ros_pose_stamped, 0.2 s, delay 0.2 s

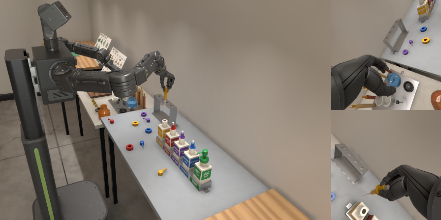R 562 -238 322, 1 0 -100, 99 17 1, 9, tips 13 27 105, 20 47 105, 5 48 106, -8 36 47, -18 35 43. L 453 269 203, 0 0 -100, -87 50 0, 45, tips 12 -11 104, 20 -68 105, 5 -68 106, -8 -34 55, -18 -33 50. Base. Camera -51 -1329 829, 44 78 -45, 88 -47 4
right_pose: {position: {x: 0.5621, y: -0.2377, z: 0.3217}, orientation: {x: 0.646, y: 0.763, z: 0.003, w: 0.002}}
right_gripper: {position: 0.0086}
right_thumb: {thumb_x: 0.0131, thumb_y: 0.0266, thumb_z: 0.1045}
right_index: {index_x: 0.0199, index_y: 0.0472, index_z: 0.1050}
right_middle: {middle_x: 0.0054, middle_y: 0.0484, middle_z: 0.1058}
right_ring: {ring_x: -0.0083, ring_y: 0.0358, ring_z: 0.0472}
right_little: {little_x: -0.0184, little_y: 0.0352, little_z: 0.0428}
left_pose: {position: {x: 0.4532, y: 0.2685, z: 0.2033}, orientation: {x: 0.501, y: -0.866, z: 0.000, w: 0.002}}
left_gripper: {position: 0.0449}
left_thumb: {thumb_x: 0.0124, thumb_y: -0.0106, thumb_z: 0.1042}
left_index: {index_x: 0.0199, index_y: -0.0681, index_z: 0.1052}
left_middle: {middle_x: 0.0054, middle_y: -0.0682, middle_z: 0.1055}
left_ring: {ring_x: -0.0083, ring_y: -0.0336, ring_z: 0.0552}
left_little: {little_x: -0.0178, little_y: -0.0330, little_z: 0.0498}
base: {forward: 0.0000, left: 0.0000, turn_left: 0.000}

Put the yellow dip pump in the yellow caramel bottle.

right_pose: {position: {x: 0.5407, y: -0.2821, z: 0.3117}, orientation: {x: 0.646, y: 0.763, z: -0.001, w: 0.000}}
right_gripper: {position: 0.0000}
right_thumb: {thumb_x: 0.0121, thumb_y: 0.0356, thumb_z: 0.1025}
right_index: {index_x: 0.0189, index_y: 0.0432, index_z: 0.1040}
right_middle: {middle_x: 0.0054, middle_y: 0.0424, middle_z: 0.1038}
right_ring: {ring_x: -0.0083, ring_y: 0.0360, ring_z: 0.0470}
right_little: {little_x: -0.0181, little_y: 0.0353, little_z: 0.0427}
left_pose: {position: {x: 0.4532, y: 0.2682, z: 0.2033}, orientation: {x: 0.501, y: -0.866, z: 0.000, w: 0.001}}
left_gripper: {position: 0.0450}
left_thumb: {thumb_x: 0.0125, thumb_y: -0.0104, thumb_z: 0.1041}
left_index: {index_x: 0.0199, index_y: -0.0676, index_z: 0.1052}
left_ring: {ring_x: -0.0083, ring_y: -0.0336, ring_z: 0.0550}
left_little: {little_x: -0.0176, little_y: -0.0330, little_z: 0.0499}
